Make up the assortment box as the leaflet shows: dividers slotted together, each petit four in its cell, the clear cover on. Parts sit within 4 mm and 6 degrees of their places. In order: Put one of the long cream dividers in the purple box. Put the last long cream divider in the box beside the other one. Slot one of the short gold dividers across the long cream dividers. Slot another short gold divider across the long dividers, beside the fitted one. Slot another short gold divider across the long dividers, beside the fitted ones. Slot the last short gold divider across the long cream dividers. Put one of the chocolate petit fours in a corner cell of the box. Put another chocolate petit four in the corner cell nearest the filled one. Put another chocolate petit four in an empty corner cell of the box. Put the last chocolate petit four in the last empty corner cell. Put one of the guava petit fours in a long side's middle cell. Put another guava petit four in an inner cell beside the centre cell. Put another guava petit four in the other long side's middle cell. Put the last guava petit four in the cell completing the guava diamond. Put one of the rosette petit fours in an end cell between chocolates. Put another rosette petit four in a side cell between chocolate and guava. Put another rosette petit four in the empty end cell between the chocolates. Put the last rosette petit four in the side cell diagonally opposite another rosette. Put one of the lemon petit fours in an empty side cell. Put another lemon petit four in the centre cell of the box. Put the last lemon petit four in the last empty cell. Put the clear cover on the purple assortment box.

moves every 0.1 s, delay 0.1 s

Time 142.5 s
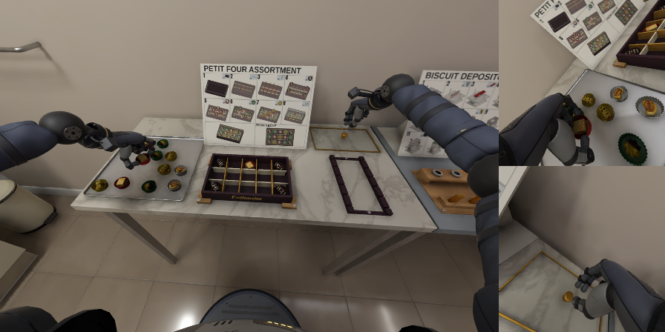C548 R604604401500600500505500600014t515532624i524562625m507561625r490540566l479539559e615560297 L421608351500600500457500410024t517480606i517426608m506456565r490459558l479459552e371546263 E502548

L558500492500507500500e512490527
L558500492500506500500e515490530
L558500493500506499500e518490532
L558500493500507499500e522489534
L558499493500507500500
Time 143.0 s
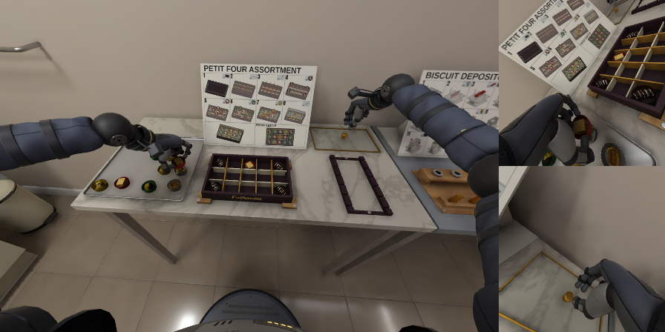C548 R604604401500600500505500600014t515532624i524562625m507561625r490540566l479539559e615560297 L452608348500600500447500416024t517480606i517426608m506456565r490458557l479459552e380540279 E502548

L557499493500506500500
L557499492500506499500
L556501492500506499500e532495533
L552503493501506500500e536497532
L540508496501505500500e528501524
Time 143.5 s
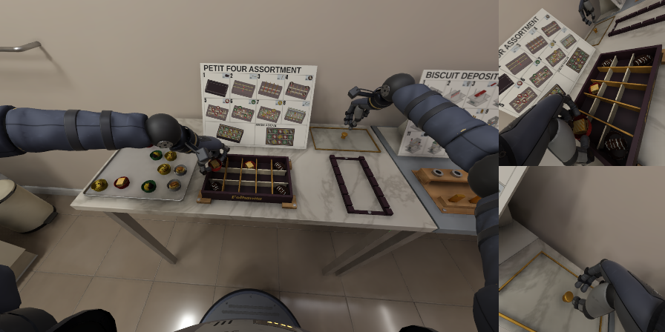C548 R604604401500600500505500600014t515532624i524562625m507561625r490540566l479539559e615560297 L482609345500600500437500422024t517480606i517426608m506456565r490458557l479459552e397537298 E502548

L520515498e514507513
L505514499
L499507499500500499500
L499502500
hold
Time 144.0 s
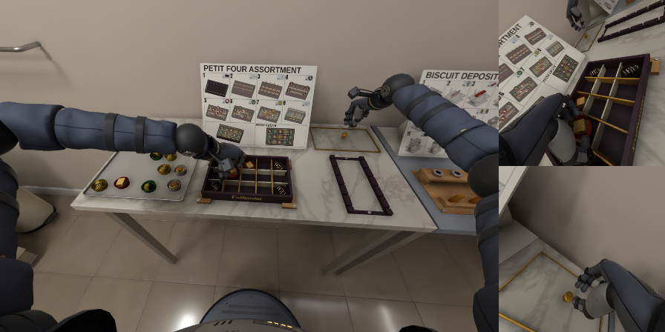C548 R604604401500600500505500600014t515532624i524562625m507561625r490540566l479539559e615560297 L490614344500600500434500425024t517480606i517426608m506456565r490458557l479459552e401540302 E502548

hold
L499502500500499500500
L499505499500498500500
L499507499500498500500
L500507500
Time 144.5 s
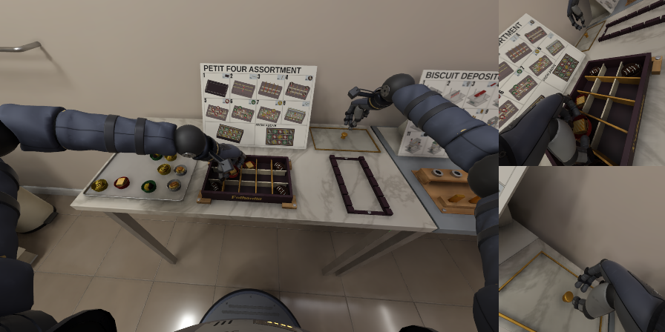C548 R604604401500600500505500600014t515532624i524562625m507561625r490540566l479539559e615560297 L490615344500600500436500423024t517480606i517426608m506456565r490458557l479459552e401541302 E502548

L500505500
hold
hold
hold
Lt500499500i500502499
Lt501500500i500501500
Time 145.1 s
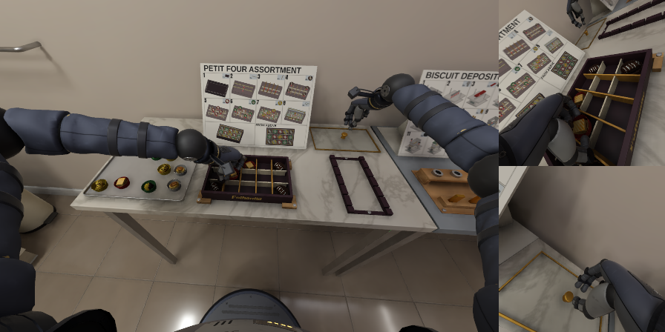C548 R604604401500600500505500600014t515532624i524562625m507561625r490540566l479539559e615560297 L490617344500600500436500423024t517480606i517426608m506456565r490458557l479459552e401542302 E502548

Lt500502500i500499500
Lt499503500i500497500
Lt498503500
Lt500502500m500500501
L500495500t500501500m500501505r500500502l500501502
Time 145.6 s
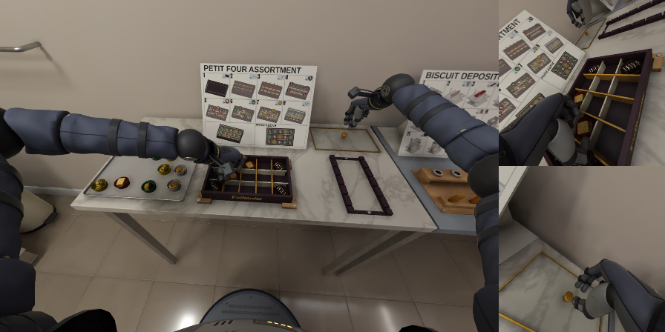C548 R604604401500600500505500600014t515532624i524562625m507561625r490540566l479539559e615560297 L490617344500600500436500423029t516483607i517423608m506456565r490458557l479459552e401542302 E502548

L499486501m500500506r500503504l500501505
L489481505500498500500m500500506r500502506
L474483513500494500500m500500505r500500504
L461489519500491500500r500499503l500500502e480493482
L454496523499490500500r500500502
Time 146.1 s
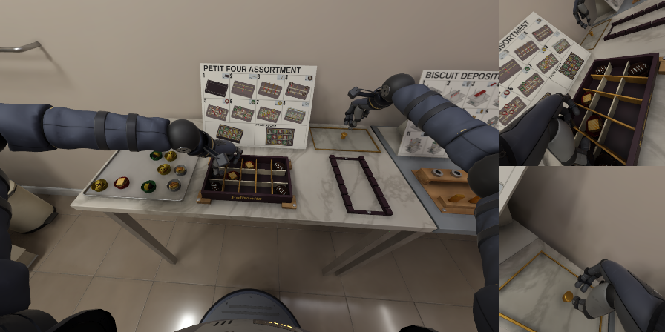C548 R604605401500600500505500600014t515532624i524562625m507561625r490540566l479539559e615560297 L482610348500600500441500420029t516484607i517423608m506456573r490459563l478460557e395539297 E502548

L452500524500489500500r500500502l500500502
L452501524500489500500l501500501
L452501524500489501500r500500501
L452501524500489501500l501501501e488502486
L452501524500489500500e490501488
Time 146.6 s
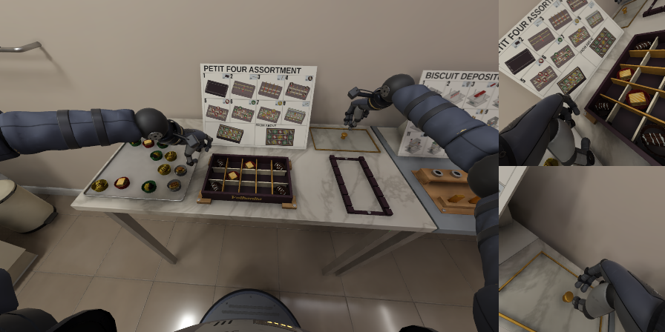C548 R604605401500600500505500600014t515532624i524562625m507561625r490540566l479539559e615560297 L457610360500600500458500409029t516484607i517423608m506456574r490459566l479460559e386541288 E502548

L452500525500489500500e491501489
L452501524500489500500
L452501524501489500500
L452501524501490501500
L452501524500490501500
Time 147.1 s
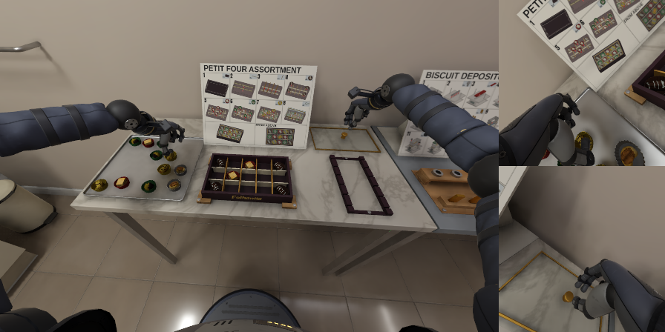C548 R604604401500600500505500600014t515532624i524562625m507561625r490540566l479539559e615560297 L431610373500600500477500403029t516484607i517423608m506456574r490459566l479461560e382543283 E502548

L452501524500489500500e501501502
L453500525501489500500
L455502523501490500500
L458507520500490501500
L469510516500492501500
